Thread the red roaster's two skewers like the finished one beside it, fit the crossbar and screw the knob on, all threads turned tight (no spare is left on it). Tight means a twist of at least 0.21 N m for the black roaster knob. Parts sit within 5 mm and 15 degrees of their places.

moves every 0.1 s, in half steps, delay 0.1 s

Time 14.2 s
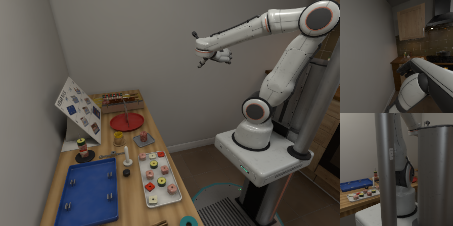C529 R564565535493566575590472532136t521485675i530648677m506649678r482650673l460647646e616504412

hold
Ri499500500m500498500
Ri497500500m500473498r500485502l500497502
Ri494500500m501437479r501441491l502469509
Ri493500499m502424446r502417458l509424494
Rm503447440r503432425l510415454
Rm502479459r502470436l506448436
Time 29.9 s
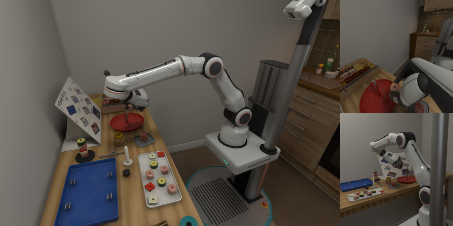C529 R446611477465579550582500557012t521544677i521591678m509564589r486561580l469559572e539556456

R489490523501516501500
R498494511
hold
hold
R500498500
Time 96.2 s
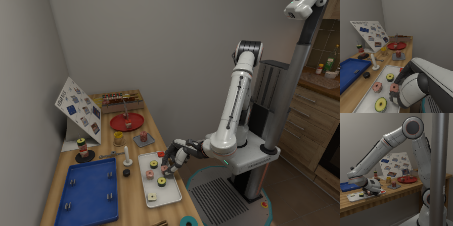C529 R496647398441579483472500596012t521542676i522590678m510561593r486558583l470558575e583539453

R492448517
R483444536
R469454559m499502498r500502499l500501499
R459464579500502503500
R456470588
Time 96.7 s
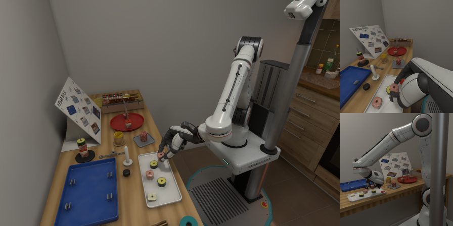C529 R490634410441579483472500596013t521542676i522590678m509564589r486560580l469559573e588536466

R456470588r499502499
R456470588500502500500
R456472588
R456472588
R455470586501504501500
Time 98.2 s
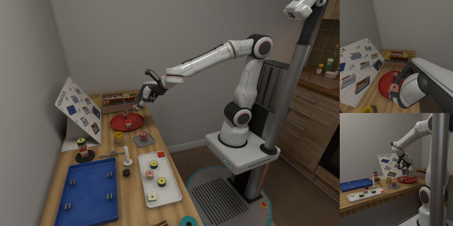C529 R454612478441579483473501596013t521542676i522590678m509564589r485561579l469559572e602535477

R471482555
R481488535
R491494516
hold
hold
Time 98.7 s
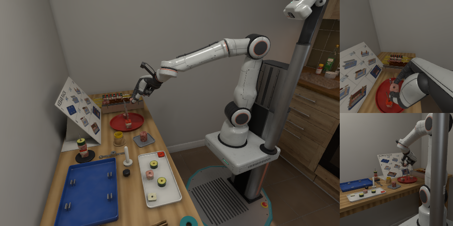C529 R449608489440579484475501597013t521542676i522590678m509564589r485561579l469559572e599535475

hold
hold
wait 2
R503500500
hold
hold
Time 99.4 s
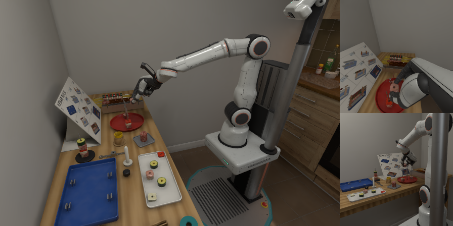C529 R449608489440579484475500597013t521542676i522590678m509564589r485561579l469559572e599535475

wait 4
R494500497
R486502495
R474508492
R467512491
R464514491
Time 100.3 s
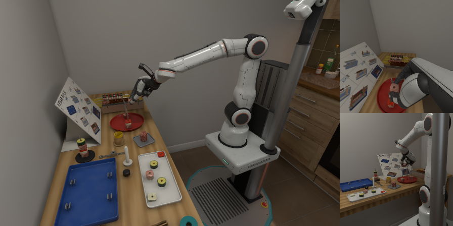C529 R444609488440579484475500597013t521542676i522590678m509564589r485561579l469559572e593535475

R471514492
R483516495
R496518499501500501500
R501526501
R501536501
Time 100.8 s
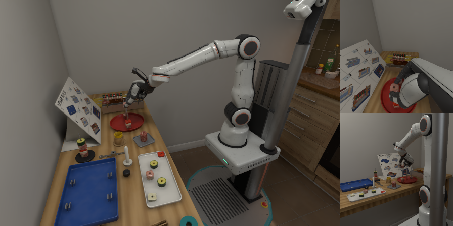C529 R439614486440579485475500597013t521542676i522590678m509564589r485561579l469559572e587535474

R501554501
R500566500
R501568501
R503560500
R503542500
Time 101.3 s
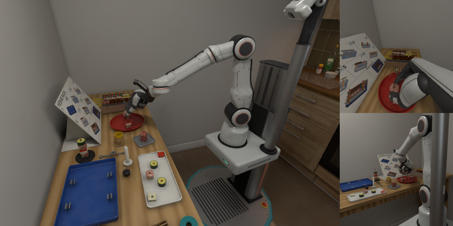C529 R439629486440579485475500597014t521542677i522590678m509564589r485561579l469559572e581536474

R501524501
R501508501
hold
hold
hold
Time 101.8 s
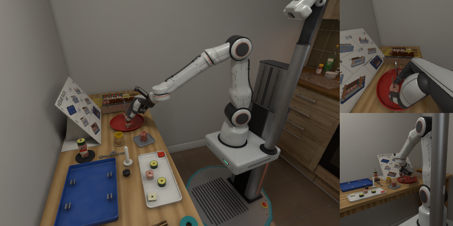C529 R439636487440579485475500597014t521542677i522590678m509564589r485561579l469559572e578536474

hold
Rt500508498i501493498
Rt500503499i500498499
Rt500499500i500501500
Rt500499500i500501500
Rt500498500i500501500
Rt500498500i500502500
Rt500497500i500503500
Ri500502500m500500501r500500501l500500501
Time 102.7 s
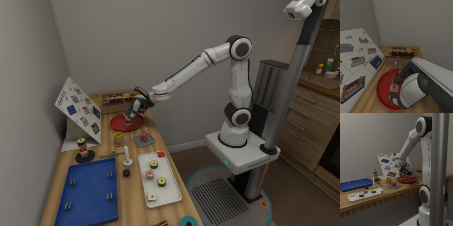C529 R439636487440579485475500597018t521539677i522593678m509564589r485561579l469559572e578536474

Rm500501505r500500504l500500504
Ri500501500m500498509r500497508l501497507
Rm500495508r501495507l501498504
Rm500498508r500498507l501498506
R503494500m500500507r500499506l501498504
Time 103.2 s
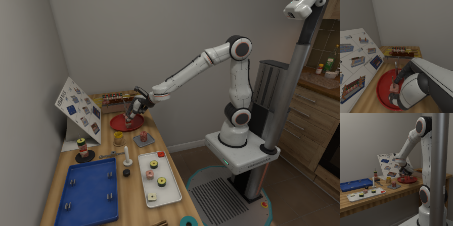C529 R439636487440579485475500597020t521537677i522596678m509561597r486558587l469557578e578536474

R511482502m500502505r500500503l501498504
R523468505m500501503r500500503l501500502
R540454504500502500500m500501502l501500502
R555452497t500497500i499503500
R558470467500506500500t500496500
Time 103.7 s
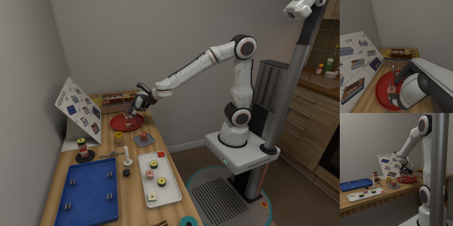C529 R444629487440579485476499597020t521537677i522596678m509562604r486557593l470555584e586535474

R553494437500512500500i500503500
R548508416500514500500i500501500
R547514409499514501500
R548516405500514503500
R546518406500514500500
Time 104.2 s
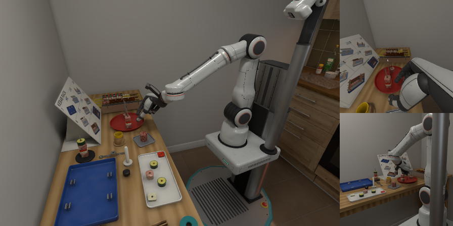C529 R458627471437577492486499599026t521533677i521599678m509562605r486557594l470555584e594535475

R545516405500514500500
R545516405499514501500
R548516405499514501500
R546516406499514501500
R546516406499514501500
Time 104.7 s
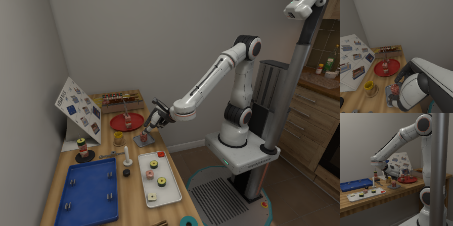C529 R472631443435575503503498600026t521533677i521599678m509562605r486557594l470555584e584536465

R545516408499514501500
R546516406499514501500
R546516406499514501500
R546516406499514501500
R546516406499514501500
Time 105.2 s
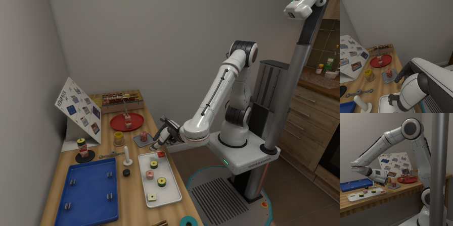C529 R483634420434574512516498599026t521533677i521599678m509562605r486557594l470555584e577540451

R546516406499514501500
R546516406499514501500
R545516408499514501500
R545516408497514503500
R544514412497512503500
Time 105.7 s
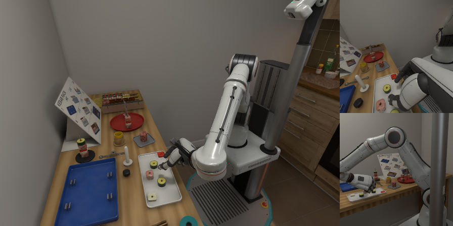C529 R497639392435573523532499595026t521533677i521599678m509562605r486557594l470555584e572553427

R540512422499512501500
R531510441499508501500
R519508463499504501500
R508502483499502501500
hold
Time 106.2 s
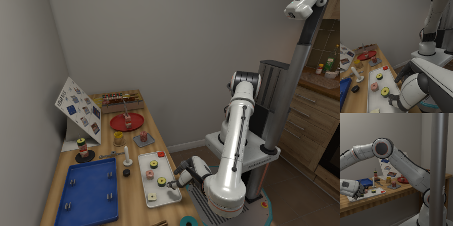C529 R505641377437572528540499592026t521533677i521599678m509562605r486557594l470555584e571561416

hold
hold
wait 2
R502498504
hold
hold
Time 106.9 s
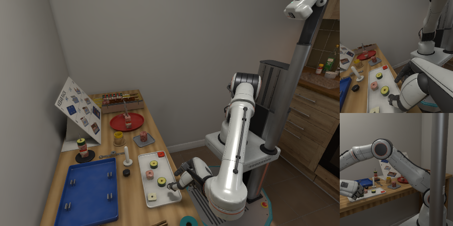C529 R505642376436572528540500592026t521533677i521599678m509562605r486557594l470555584e571562416

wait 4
R493500507
R483506512
R468514517
R457522523
R456526524
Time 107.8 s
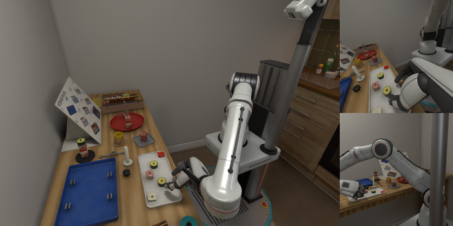C529 R500644378436572528540500592026t521533677i521599678m509562605r486557594l470555584e568563416

R464526521
R481522512
R495514506
R501506501
hold
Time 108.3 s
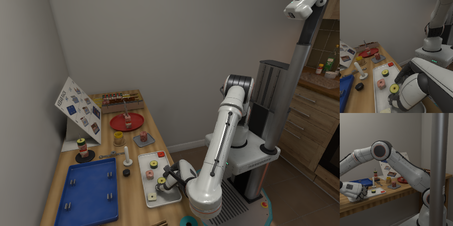C529 R494650382436572528540500591026t521533677i521599678m509562605r486557594l470555584e565564416

hold
Rt500503500i500497500
Rt500505500i500495500
Rt500505500i500495500
Rt500504500i500495500
Rt500504500i500495500
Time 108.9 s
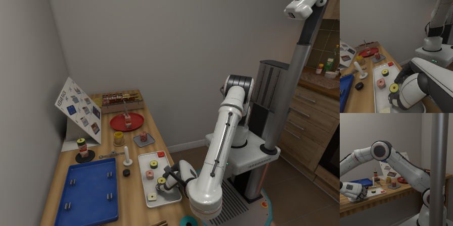C529 R494650382436572528540500592020t522538677i522595678m509562605r486557594l470555584e565564416

Rt500501500i500498500
Rt500504499i500495499m500500499r500500498l500501499
Rt500508498i501492498m500499495r500500496l501500496
Rt500509497i501491497r500500496l501501496
Rt501511498i501489497m500500495r500500496l501501496
Rm500500495r500500496l501501496
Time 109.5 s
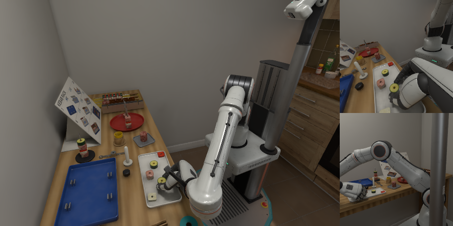C529 R494650382436572528540500592016t521540676i522592678m509562600r486557589l470556580e565564416

Rr500500496
Rm500500496r500501496l500501497
R500494503m500500496r500501496l500501497
R500478503
R500458506m500500496r499501496l500501497
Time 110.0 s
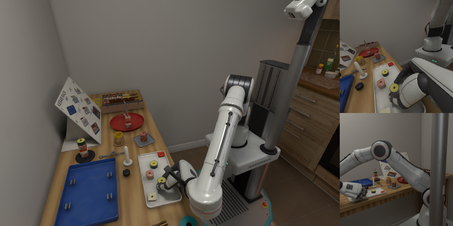C529 R494649382436572528540500592015t521540677i521592678m510562593r486558583l470558575e566564416

R491446522500502500500
R480444545500506500500m500501497r500502498l500501498
R467454570500508500500
R459464588500510500500m500502499r500502499
R456472593500512500500
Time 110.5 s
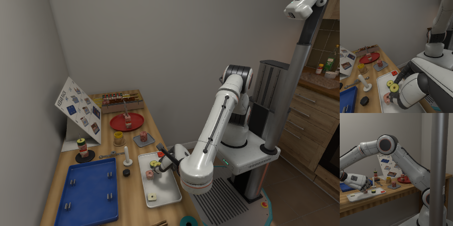C529 R487636396438572531544500590016t521540677i521592678m510563589r486560580l469559572e565555427

R456472593501512501500
R456470593501512501500
R455470595501512501500
R458472595501512501500
R456472593501510501500
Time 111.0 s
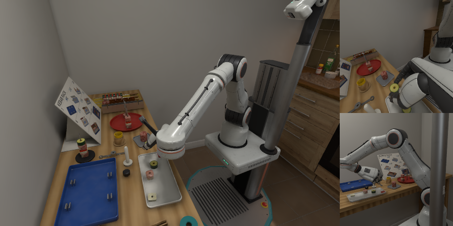C529 R476629419441572536553500585016t521540677i521592678m510564589r486561580l469559572e563550437

R456470593500510500500
R456470593500512500500
R455470595501512501500
R456472593501510501500
R456470593503510500500
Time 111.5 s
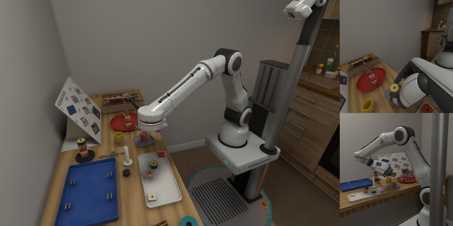C529 R464622445445572541561501580016t521540677i521592678m510564589r486561580l469559572e560546448

R455470592501512501500
R455472592501512501500
R456472593501510501500
R456472591501510501500
R462474582501510501500
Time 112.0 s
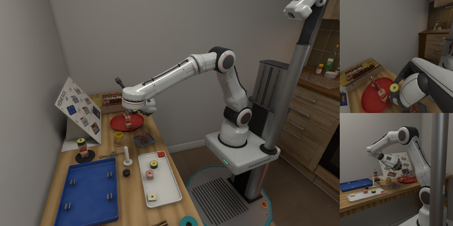C529 R452614471450573547568500573016t521540677i521592678m510564589r486561580l469559572e556546456

R472480562
R483486539501504501500
R493492516
R499498504
hold
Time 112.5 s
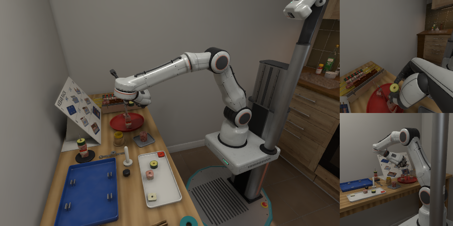C529 R447610483452573549572500570016t521540677i521592678m510564589r486561580l469559572e551548459

hold
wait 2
R503500500
hold
R503498500
hold
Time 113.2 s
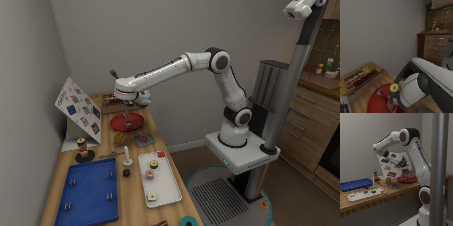C529 R447610482452572550572500570016t521540677i521592678m510564589r486561580l469559572e551548459

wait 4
R496500504
R489504506
R476508508
R468510511
R471514514
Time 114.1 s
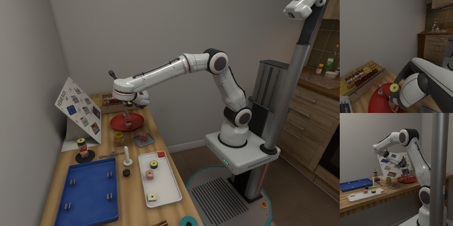C529 R444611483452572550572500570016t521540677i521592678m510564589r486561580l469559572e549549459

R480514509
R492516503
R499520501
R501532501
R501542501
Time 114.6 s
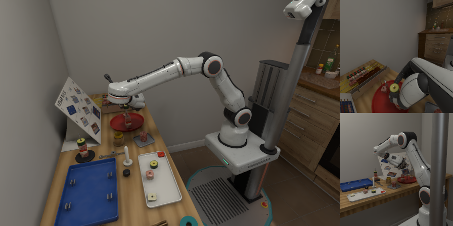C529 R439616485452572550572500570016t521540677i521592678m510564589r486561580l469559572e544552459

R503552500
R503554500
R501542501
R501522501
R504506501
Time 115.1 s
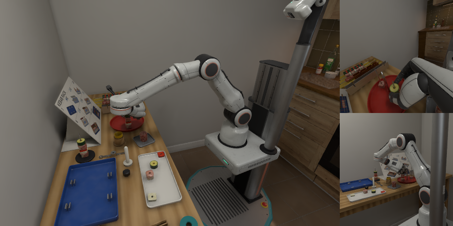C529 R438630485452572550572500570016t521540677i521592678m510564589r486561580l469559572e541555458

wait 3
Rt500505499i501495499
Rt499500500i500499500
Rt500499500i500501500
Rt500499500i500502500
Rt500498500i500502500
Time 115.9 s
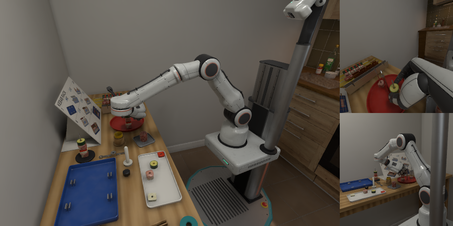C529 R439631485452572550572500570019t522538677i521594678m510564589r486561580l469559572e541555458

Rt500497500i500502500
Rt500497500i500503500
Rm500499505r500498503l501498503
Rm500498510r500499505l501497508
Rm499497511r500499504l500499506
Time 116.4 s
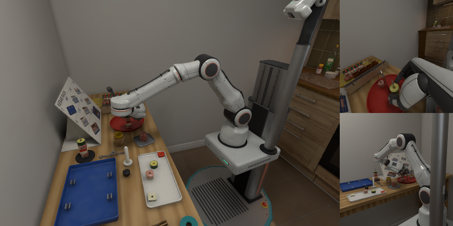C529 R439631485452572550572500570024t521535677i521597678m510564590r486560581l469558573e541555458

Rm499499508r500498509l500499503
R500498500m499500506l500500502
Rm500500503r500499507l501500502
Rm500501503l500501504
R504492498l500500502
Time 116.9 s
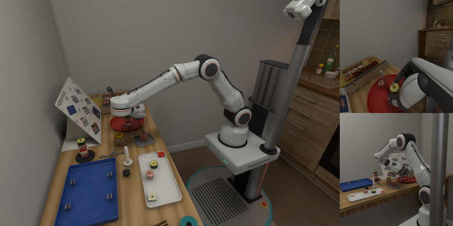C529 R438631485452572550572500570023t521535677i522599678m509561603r486557593l469556581e541555458

R508480494l500500502
R519466482
R533452468l501499501
R544454450500496500500t500506500i500494500l501499502
R547474435500490497500t500512500i500488500
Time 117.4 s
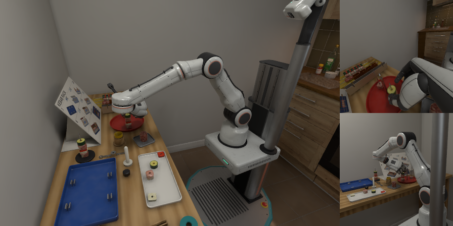C529 R442624481451572549571500570024t521535677i522599678m509562605r486557594l469556583e545552457

R548494422500484497500t500503499i500497499l501500500
R547508415500482494500t500507498i500493498m500500498r500500497l500500498
R548514413500480494500t500503500i500496500m500500501r499500500l500499500
R547514415498480496500t500501501i500498501m500500501l500500501
R548514413497480494500t500501501i500498501r500500502
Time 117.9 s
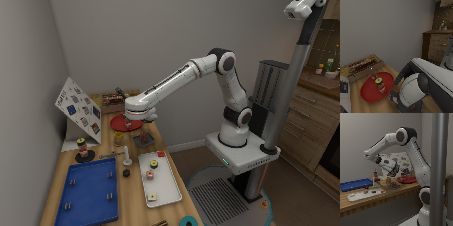C529 R456623456446574541558498581007t522546676i522587678m509562605r486557593l470555584e558546452

R547514412498480493500t500502499i500497499m500500499r501500500
R545514414498478493500t501507498i501493498m500500497r500500497l500500497
R547512415497478494500t500501500i499500500m499500500r499500500l501500500
R547512415497478494500i499502501m500500501r500500501l500500501
R545514414497480494500t499497501m500500502r500500502
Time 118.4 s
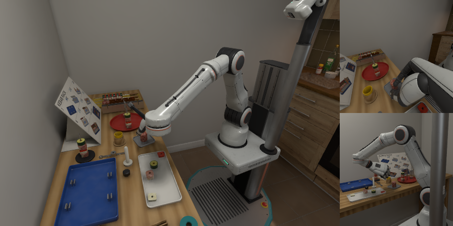C529 R468627431443577529541496591003t522549676i522584678m509562604r486557593l470555584e565545446

R544514415497480494500i500501500
R544512415497478494500
R545514414498478493500
R544514415498478493500
R544514415497478494500
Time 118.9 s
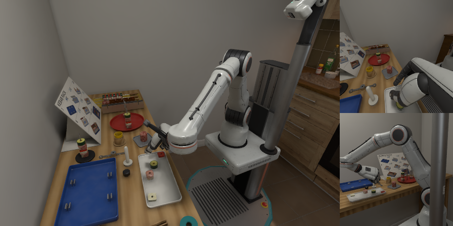C529 R479631408442580518524495597006t521547676i522586678m509562606r486557594l469555585e569546440

R544512415497478494500
R544514415497478494500
R544514412497478494500
R542512414497478494500
R540512419497480494500
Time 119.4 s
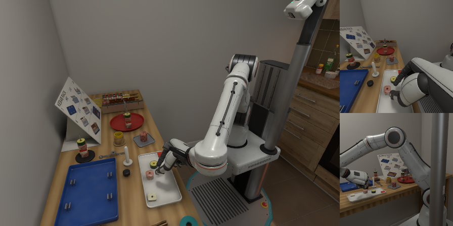C529 R491635383444583506504495600006t521547676i522586678m509562606r486557594l469555585e573549432

R532510437497482494500
R521506457496488496500
R511502477497492497500
R504500493
hold
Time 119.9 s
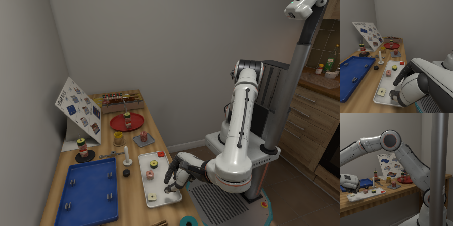C529 R499638367447585498491496599006t521547676i522586678m509562606r486557594l469555585e575552426

hold
hold
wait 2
R499498504
hold
hold
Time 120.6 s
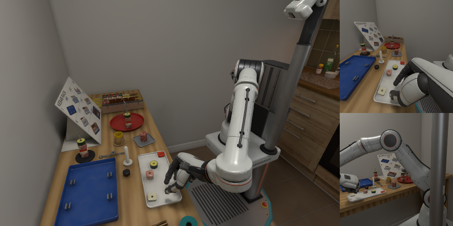C529 R499638366447585497490497599006t521547676i522586678m509562606r486557594l469555585e576552426

hold
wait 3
R493502502
R482510502
R465522500
R450530497
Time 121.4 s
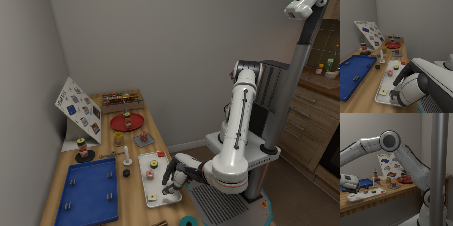C529 R496640366447585497490497599006t521547676i522586678m509562606r486557594l469555585e575553425

R446536499
R455534499
R475526501
R493516502
R502506504
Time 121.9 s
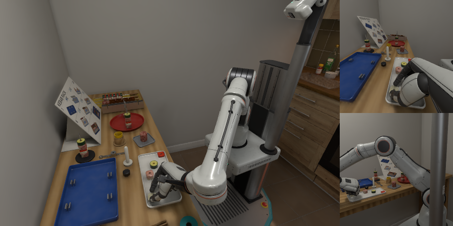C529 R485649365447585498490497599006t522547676i522586678m509562606r486557594l469555585e568559420

hold
hold
Rt499502500i500498500
Rt499504500i500496500
Rt499504500
Rt499505500i500495500
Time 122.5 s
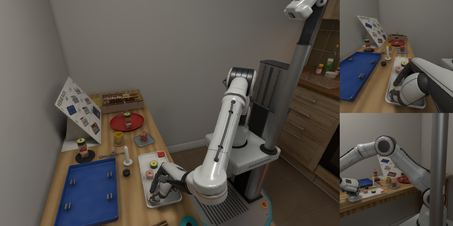C529 R485649365447585497490497599002t522549677i522583678m509562606r486557594l469555585e568558421

Rt499505500i500501500
Rt499506500i500501500
Rt499507499
Rt499507499
Rt499507499
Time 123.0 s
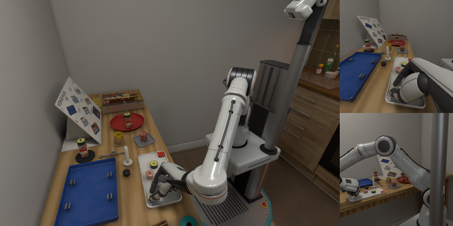C529 R485649365447585497490497599000t523552677i522584679m509562606r486557594l469555585e568558421

Rt498506499
Rt498503499i500495499m500500499r500500499l501500499
Rt498506497i501491497m500500496r500501496l501501496
Rt499509496i502488496m500499495r500500496
Rm500500495r500500496l501501496
